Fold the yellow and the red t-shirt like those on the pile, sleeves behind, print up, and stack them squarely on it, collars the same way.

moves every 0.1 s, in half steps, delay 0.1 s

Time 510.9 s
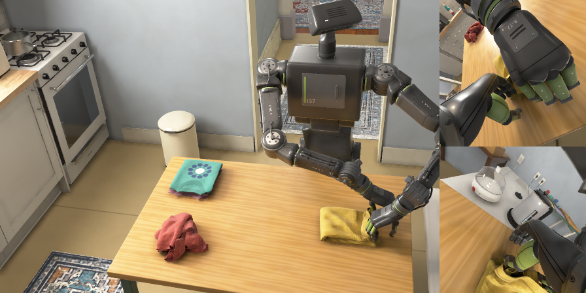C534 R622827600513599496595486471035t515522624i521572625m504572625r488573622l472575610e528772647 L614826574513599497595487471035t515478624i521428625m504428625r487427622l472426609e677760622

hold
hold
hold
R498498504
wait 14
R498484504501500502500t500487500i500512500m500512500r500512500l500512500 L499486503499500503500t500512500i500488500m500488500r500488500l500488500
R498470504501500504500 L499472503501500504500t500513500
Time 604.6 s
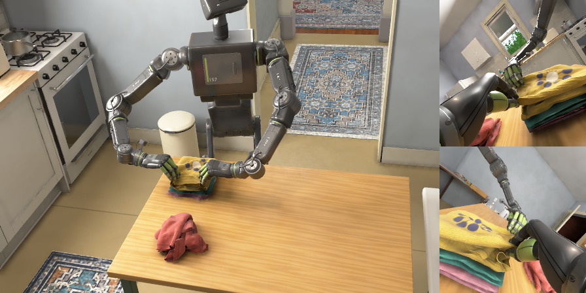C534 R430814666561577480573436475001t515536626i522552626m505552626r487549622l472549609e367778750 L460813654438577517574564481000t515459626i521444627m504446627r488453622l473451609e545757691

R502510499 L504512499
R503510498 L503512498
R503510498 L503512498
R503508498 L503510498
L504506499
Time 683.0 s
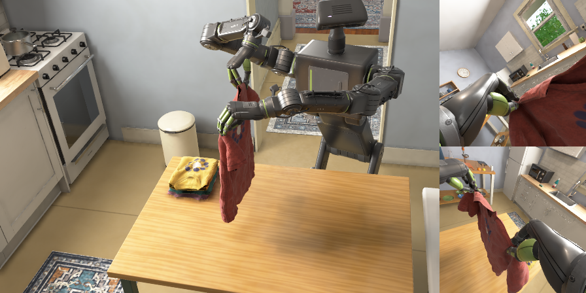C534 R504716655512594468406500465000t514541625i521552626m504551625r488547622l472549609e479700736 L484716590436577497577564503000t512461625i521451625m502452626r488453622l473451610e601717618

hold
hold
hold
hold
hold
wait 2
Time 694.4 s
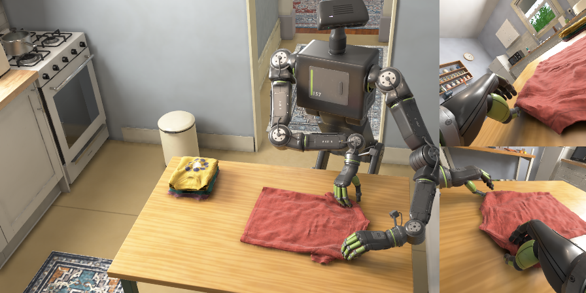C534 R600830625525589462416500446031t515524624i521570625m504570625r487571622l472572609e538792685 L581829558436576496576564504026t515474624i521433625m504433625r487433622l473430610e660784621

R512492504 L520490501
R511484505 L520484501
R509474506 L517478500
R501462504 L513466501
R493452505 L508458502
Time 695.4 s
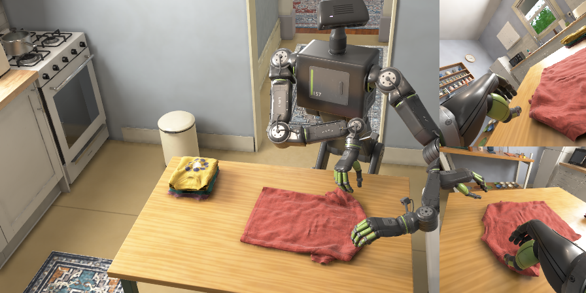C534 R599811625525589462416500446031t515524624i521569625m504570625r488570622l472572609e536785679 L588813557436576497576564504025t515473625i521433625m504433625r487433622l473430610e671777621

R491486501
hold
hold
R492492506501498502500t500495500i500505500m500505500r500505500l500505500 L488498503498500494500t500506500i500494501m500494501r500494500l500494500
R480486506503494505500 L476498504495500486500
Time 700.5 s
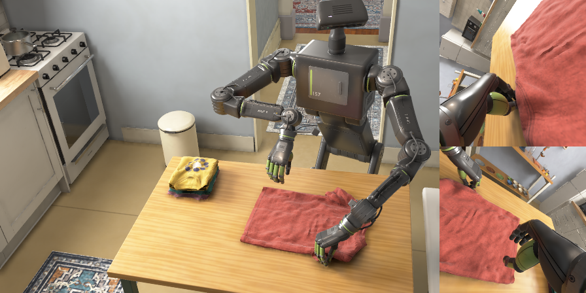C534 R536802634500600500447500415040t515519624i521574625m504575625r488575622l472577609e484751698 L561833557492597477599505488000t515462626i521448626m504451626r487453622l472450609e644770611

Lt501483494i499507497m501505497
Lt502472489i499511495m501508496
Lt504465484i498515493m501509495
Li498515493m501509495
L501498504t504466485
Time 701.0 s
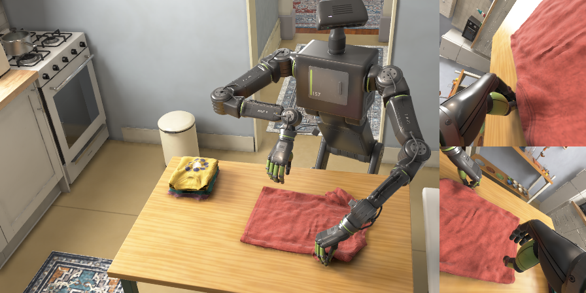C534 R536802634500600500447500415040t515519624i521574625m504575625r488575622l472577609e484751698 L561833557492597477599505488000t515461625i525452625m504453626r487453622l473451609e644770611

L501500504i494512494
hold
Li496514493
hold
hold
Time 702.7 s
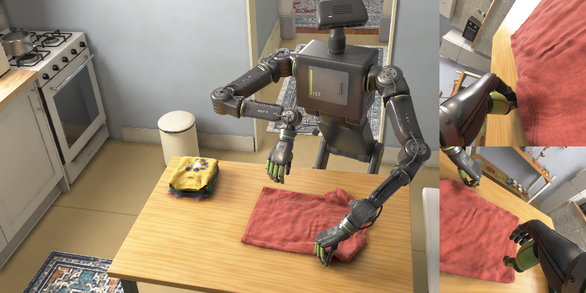C534 R536802634500600500447500415040t515519624i521574625m504575625r488575622l472577609e484751698 L561833556492596475599505488000t514460625i525452625m505451626r487453622l473451609e644770611

L498488479490500500500
L498492479491500501500
L498494479491502501500
L498496479491502501500
L497496478491502501500
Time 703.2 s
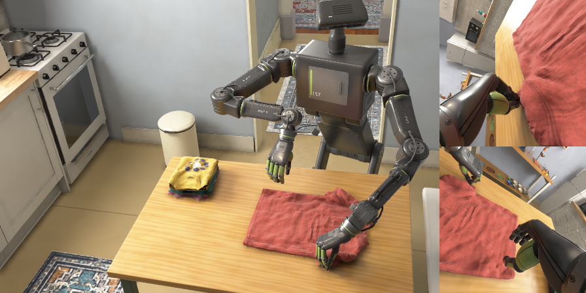C534 R536802634500600500447500415040t515519624i521574625m504575625r488575622l472577609e484751698 L561831549490594466599505486000t514460625i525452625m505451626r487453622l473451609e642769610

L499496477491502501500
L499496481491502501500
L499496488
L499498496
hold
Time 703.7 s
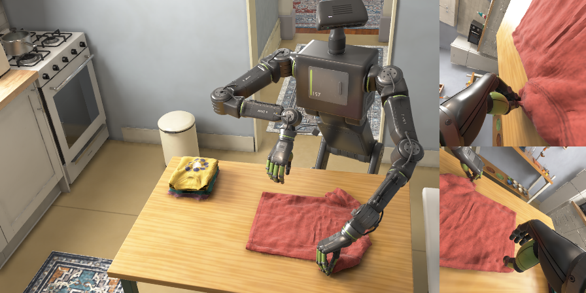C534 R536802634500600500447500415040t515519624i521574625m504575625r488575622l472577609e484751698 L560831543489591461599505485000t514460625i525452625m505451626r487453622l473451609e638769610

hold
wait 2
R491500487500498500500t500504500i500496500m500496500r500496500l500496500
R481500472500496500500t500508499m500498499
R468502457498496501500t500503500m500496500e499488498
R462504444497494502500t501508499i500496499m500498500
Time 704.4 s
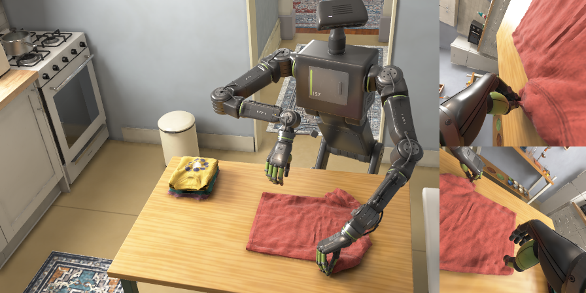C534 R534802631500600500449500414034t515523624i521572625m504572625r488572622l472574609e484751698 L560831543489591461599505485000t514460625i525452625m505451626r487453622l473451609e637769610

R461508439497492502500t500499501i500499500
R461510439496492501500t500505499i500496499
R461514442496492501500t500496500i500502500
R462516444497492502500t500497500
R464518444497492502500e513504484
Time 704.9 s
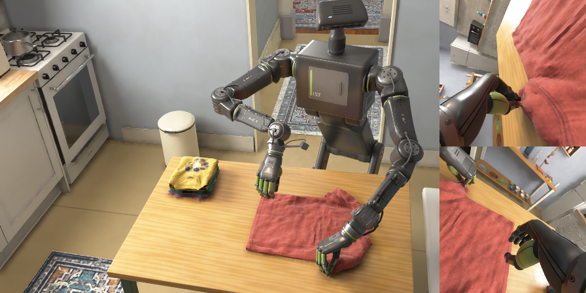C534 R523805614499600498455498411027t515527624i521568625m504570625r488571622l472573609e484751697 L560831543489591461599505485000t514460625i525452625m505451626r487453622l473451609e638769610

R466520446496492501500e515504483
R464522444496492501500
R466524446498490501500
R464526444498492501500
R464526440497492499500
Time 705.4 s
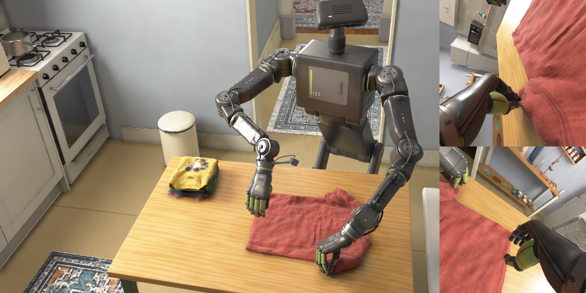C534 R513812598498600496462496407032t515524624i521571625m504570625r488571622l472573609e489753692 L560831543489591461599505485000t514460625i525452625m505451626r487453622l473451609e638769610

R465534442497492499500
R467540448498492501500
R476546461498492501500
R487550477498494501500
R496548491 L501496504
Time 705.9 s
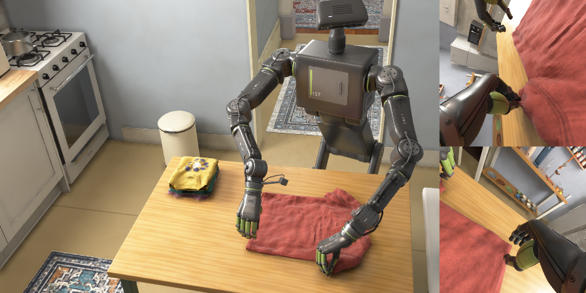C534 R504822582499600496470495405032t515524624i521571625m504570625r488571622l472573609e500758683 L560831543489591461599505485000t514460625i525452625m505451626r487453622l473451609e638769610

R500538500
R499520503
hold
hold
hold
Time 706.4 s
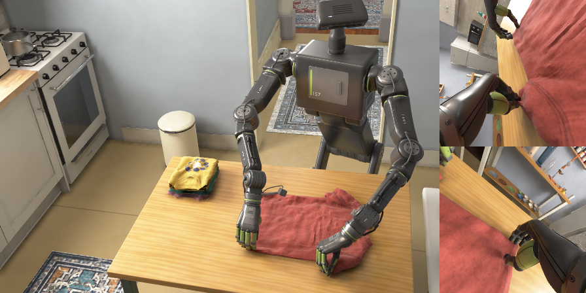C534 R503831581498600495471495404032t515524624i521571625m504570625r488571622l472573609e505763681 L560831543489591461599505485000t514460625i525452625m505451626r487453622l473451609e638769610

R501502504
R502506506502500499500
R502506506
R502506506
R502508506
R499506506502500499500
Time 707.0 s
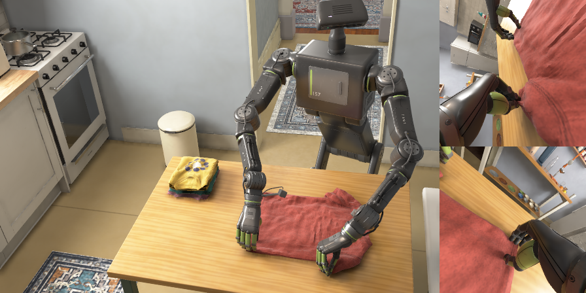C534 R504833581499600496471496404032t515524624i521571625m504570625r488571622l472573609e506764681 L560831543489591461599505485000t514460625i525452625m505451626r487453622l473451609e638769610

R499504506
hold
Rt500502500r500495500l500495500
Rt500506499i500498500m500499500
Rt500508499i500497500m500498500
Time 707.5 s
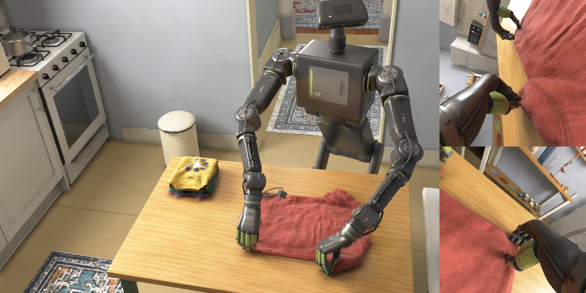C534 R504833581499600497471497404032t515524624i521571625m504570625r488570622l472572609e506764680 L560831543489591461599505485000t514460625i525452625m505451626r487453622l473451609e638769610

R502504506t501512497i500495499m500497499
R501502509t502519495i500490498m500494499r500499500l500498500
R501502512t502522492i499487497m500492498r500498500e494496502
R502500511r500497500l500497500
R502498511t501510496i500492498m500494499r500496500l500496500
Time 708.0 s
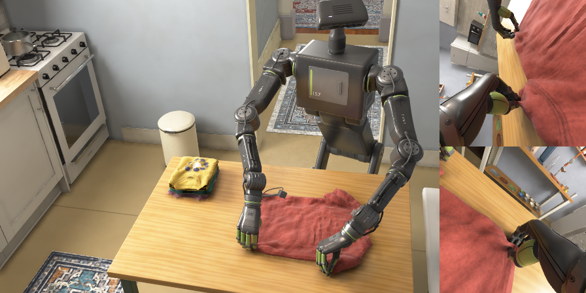C534 R504834582499600497471497404004t517544619i521561623m504564624r488565622l472567609e505764681 L560831543489591461599505485000t514460625i525452625m505451626r487453622l473451609e638769610

R503498512t501508497i500491497m500495499r500496500l500496500
R502498513t501508497r500496500l500497500
R502498511t501509496i500490497m500496499r500497500l500497500 Li494513494
R502500511t501509496
R502500511t501510496i499489496m500496499r500498500l500498500
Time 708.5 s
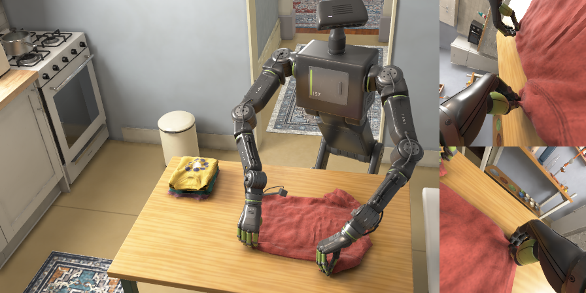C534 R504834584499600497471496404000t517548618i521560624m504559623r488560622l472562609e503764682 L560831543489591461599505485000t514460625i525452625m505451626r487453622l473451609e638769610

R502500511i499488496r500498500l500498500
Rt501511496m501496499
hold
Rt501511495i500487496m501495499r500499500l501499500
Rt501512495i499486496r500498500l501498500
Rm500494498
Rt501513494i499486495m500494498r500498500l500498500
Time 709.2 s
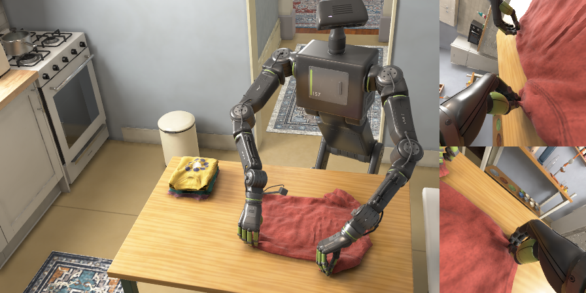C534 R505834585499600496471496404000t517548620i521560625m505558624r488556622l473558609e501764683 L560831543489591461599505485000t514460625i525452625m505451626r487453622l473451609e638769610

Ri500485495m500493498
Rr500498500l500499500
Rt501514493l500499500
R501502504t501515493i499485494m500494497l500498500
R501500504m500494497 L501494504498500501500
R501496504498500501500i498484494 L503484508497500499500
R502492506494500502500r500499500 L505474514496500501500
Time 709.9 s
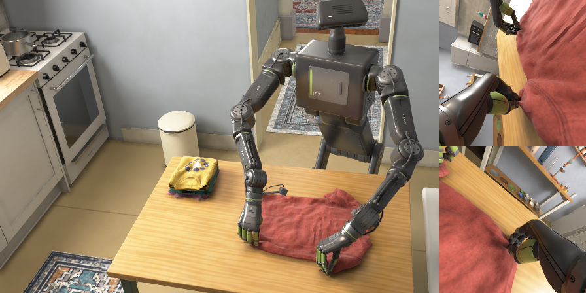C534 R505833585499600496471496404000t518548620i522560625m504556624r488553622l473555609e501763683 L560830543489591461599506485000t514460625i525452625m505451626r487453622l473451609e638769610

R502484506492500503500t501515493i499484494 L506464520494500502500
R500480507491500504500m501494498 L509460528496500501500
R502480506489500502500 L511462531496500501500
R500486507489500502500i499483494 L511468534493500500500
R503488508488500503500t501516492m500494497r500499500l500499500 L510472536
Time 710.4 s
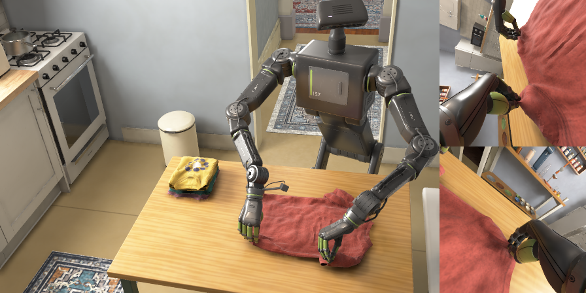C534 R505830586496599487471487405000t518548621i522560626m505555625r488552622l473555609e496763688 L563821550488589455599505484000t514460625i525452625m505451626r487453622l473451609e652765609

R502488511488500503500 L511474541496500501500
R503488512489498502500m500494497 L514476546496500501500
R502490513489500502500 L515480548496500501500e539484505
R503492512489500502500e490506514 L514484549496500501500
R503496512489500502500e492506513 L514488549496500501500
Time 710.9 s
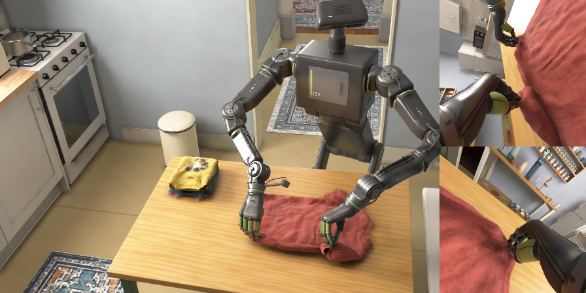C534 R505827587493597478471477407000t518547621i522559626m504554624r488551622l473554609e493765692 L566815560487586451599506484000t514460625i525452625m505451626r487453622l473451609e662762610

R502498513488500503500 L514496549496500501500
R503500515488500503500 L514498546496500501500
R503498512488500503500 L514500546496500501500
R502500513488500503500 L514502549493500500500
R502500513488500503500 L514504549
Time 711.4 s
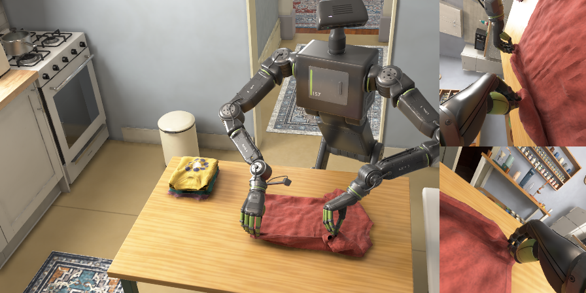C534 R506827590490594467472466410000t518547621i522559626m504554624r488551622l473554609e491769697 L570815572487584447599506484000t514460625i525452625m505451626r487453622l473451609e671761614

R505502514488500503500 L514504546496500501500
R503502512488500503500 L514506546493500500500
R502502513488500503500 L514506546493500500500
R502502513488500503500 L513506544496498501500
R502504513488500503500 L512510543496498501500
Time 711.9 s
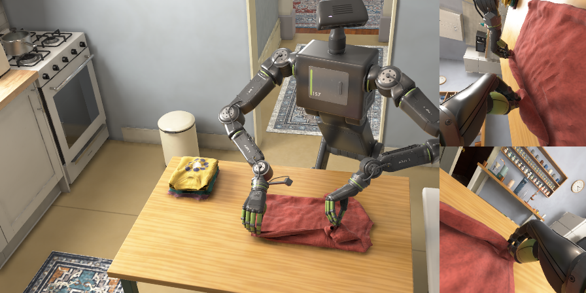C534 R507828592487589457474455415000t518547621i522559626m504554624r488551622l473554609e490775703 L574817584486581443599506484000t515460625i525452625m505451626r487453622l473451609e678764618

R503504512488500503500 L512516543494500499500
R503506512488500503500 L514520541493500500500
R503508512488500503500e505520514 L514524541
R503506512489500505500 L512524538496500501500
R502504511491500504500 L508520529496500501500
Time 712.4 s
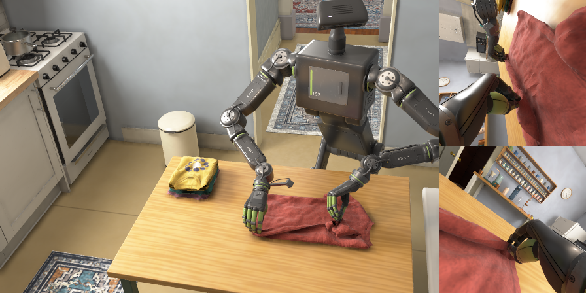C534 R508830595484583447476444420000t518548621i522559626m504554624r488551622l473554609e491782708 L578822595486578439599505485000t515460625i525452625m505451626r487453622l473451609e682769623

R500502507494500502500 L505512521
L503506512
R499500503
hold
hold
R500496500 L497494495497500499500
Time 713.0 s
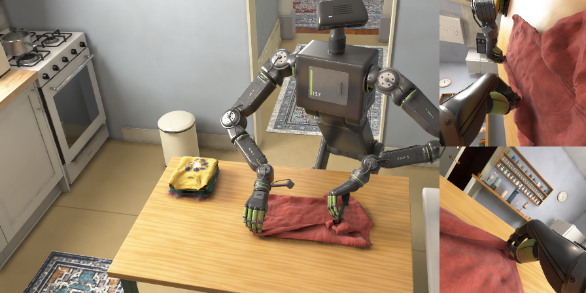C534 R508830596483581444476441422000t518548621i522559626m504554624r488551622l473554609e492784710 L579825598486577438599506485000t515460625i525452625m505451626r487453622l473451609e684771625

R498496497 L494490487496500501500
R497496495 L494490485496500501500
R498496497 L494490485496500501500
R499496498 L493492486496500501500
R498496497 L494496487496500501500
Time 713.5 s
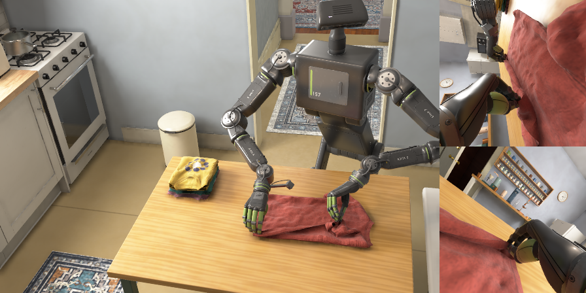C534 R508830595483581444476442422000t518548621i522559626m504554624r488551622l473554609e492784709 L578823595486575435599505484000t515460625i525452625m505451626r487453622l473451609e683771624

R498498497 L494502487496500501500
R498500497 L493504486496500501500
R499500498 L494506485496500501500
R499500498 L495508486
R499500498 L497504495498500501500
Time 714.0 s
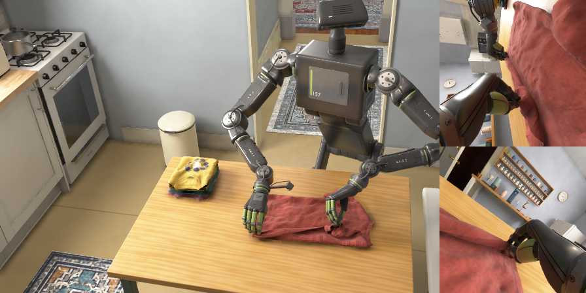C534 R507830593483581444477441422000t518548621i522559626m504554624r488551622l473554609e493784708 L576824590485572433599505484000t515460625i525452625m505451626r487453622l473451609e681773624

hold
R499498503
hold
L500496500
R498496501 L496486491
R498494501502500499500 L494476480502500499500
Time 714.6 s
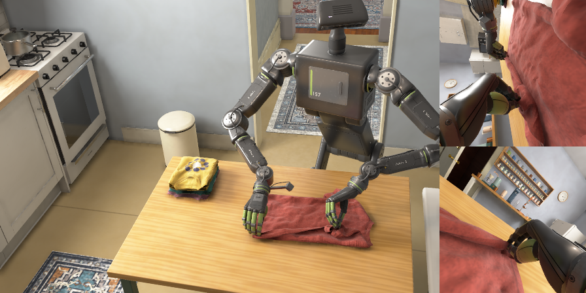C534 R507831593483581444476441422000t518548621i522559626m504554624r488551622l473554609e494784708 L575825589485572432599506484000t515460625i525452625m505451626r487453622l473451609e680773624

R500494500503500498500 L493474476504500499500
R500494500 L492476474504500499500
R498494501503500501500 L490478475
R498494501504500499500 L490480475502500499500
R498494501 L491482472
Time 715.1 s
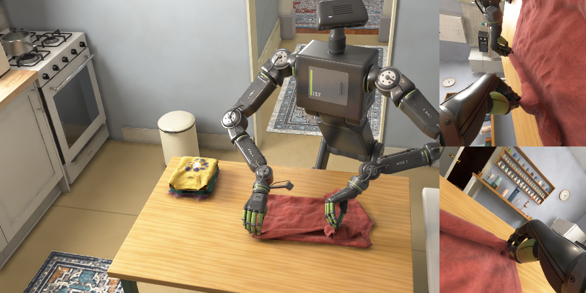C534 R507830592483582446476443421000t518548621i522559626m504554624r488551622l473554609e493783707 L573819582485574434599505484000t515460625i525452625m505451626r487453622l473451609e678769620

R500494500502500499500 L490484471
R500494500502500499500 L489486469e483484485
R500494500502500499500 L489488469
R498494501502500499500 L489490469i494513494
R498494501503500501500 L490494471
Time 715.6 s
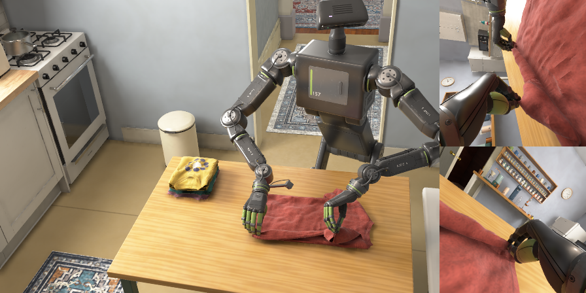C534 R507829592484584448475446420000t518548621i522559626m504554624r488551622l473554609e492781706 L571816573486574435599505484000t515460625i525452625m505451626r487453622l473451609e674765616

L495492482
L498496497
hold
hold
hold
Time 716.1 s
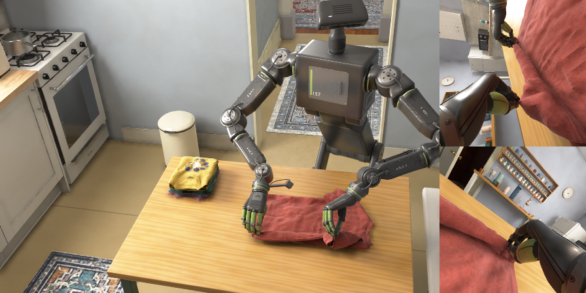C534 R507828592484585449475447419000t518548621i522559626m504554624r488551622l473554609e492780705 L569815568486574434599505484000t513459625i522451625m505451626r487453622l473451609e672764615

hold
hold
L498498504
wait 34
L501488504497500502500
L503478508492500503500
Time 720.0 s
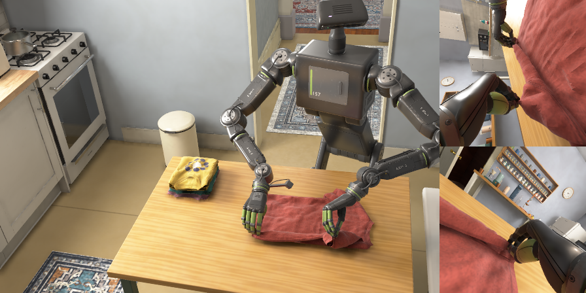C534 R507828592484585449475447419000t518548621i522559626m504554624r488551622l473554609e492780705 L569815569486574434599505484000t513459625i522451625m505451626r487453622l473451609e671764615

L506474508488500501500
L504476509488500501500
L504478509488498501500
L505478511487498502500
L506480515487500502500
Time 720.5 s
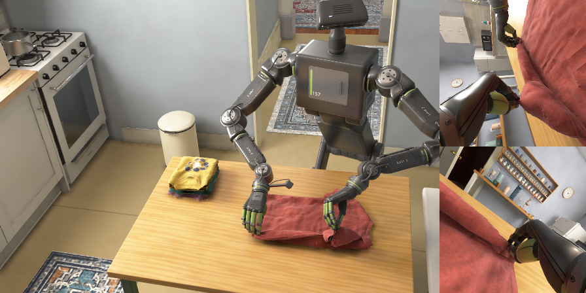C534 R507828592484585449475447419000t518548621i522559626m504554624r488551622l473554609e492780705 L570809570485567427599505484000t513459625i522451625m505451626r487453622l473451609e674765616

L505480514489500502500
L504486509494500502500
hold
hold
hold
Li497515493
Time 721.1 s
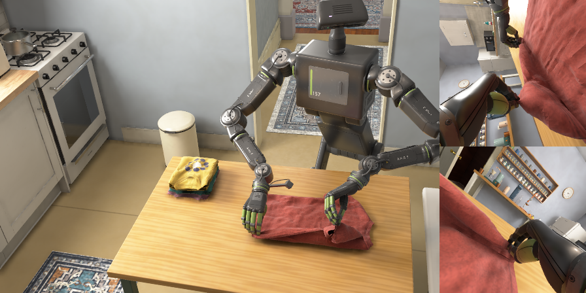C534 R507828592484585449475447419000t518548621i522559626m504554624r488551622l473554609e492780705 L571806572484562423599506484000t513459625i522451625m505451626r487453622l473451609e677765618

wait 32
L501498504
R501498504 L505498518
R502498506 L510500532
R501496509497500499500 L512504538
R500496507 L512506538
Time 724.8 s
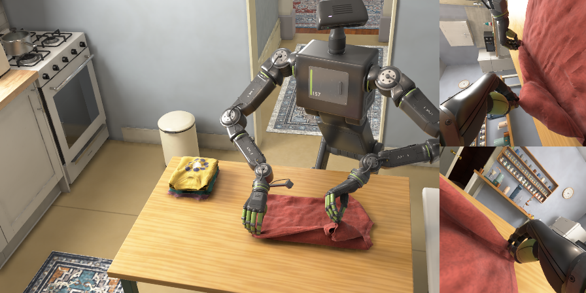C534 R507828592484585449475447419000t518548621i522559626m504554624r488551622l473554609e492780706 L573806576484562423599506484000t513460625i521451625m505451626r487453622l473451609e678766619

R500500507497500499500 L510506536
R502500506496500501500 L509508535502500499500
R502500506 L510514532
R502500506497500502500 L510518532502500499500
R502500506 L510520532504500499500
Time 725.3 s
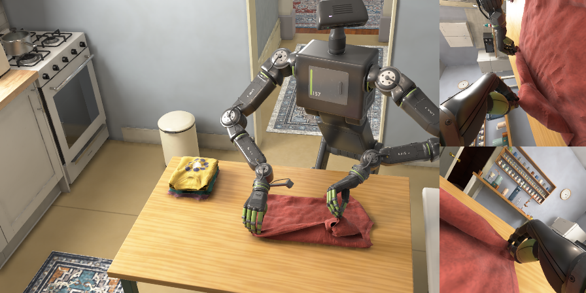C534 R507829593484583447476444421000t518548621i522559626m504554624r488551622l473554609e492782707 L576810585484563424599505484000t512460625i521451625m505451626r487453622l473451609e682768622

R500502507497500499500 L508520529
L505512518
L500502507
hold
hold
hold
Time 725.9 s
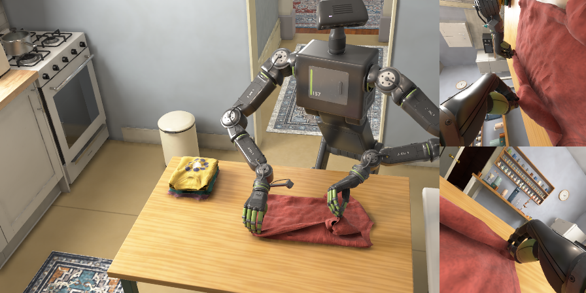C534 R507829594484582445476443422000t518548621i522559626m504554624r488551622l473554609e492783709 L577813590484564425599506484000t512460625i521451625m505451626r487453622l473451609e683770624

hold
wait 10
R501496502 L498490494
R500496500 L495482482
R499494498503500501500 L491476470
R498494497504500499500 L488476462
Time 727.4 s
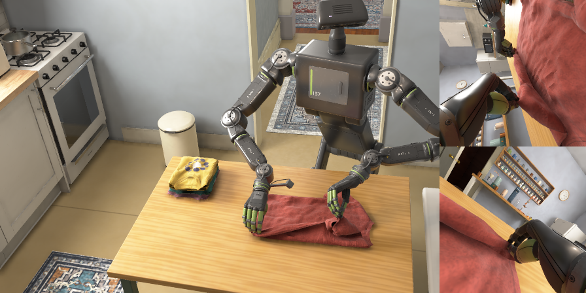C534 R507829594484582446476443421000t518547621i522559626m504554624r488551622l473554609e492783708 L576811587484564425599506484000t512460625i521451625m505451626r487453622l473451609e683769624

R498494497 L489480459
R499496498503500498500 L488486457
R499496498504500499500 L487492456503500501500
R498498497 L488498455506500498500
R498498497502500499500 L489504452506500498500
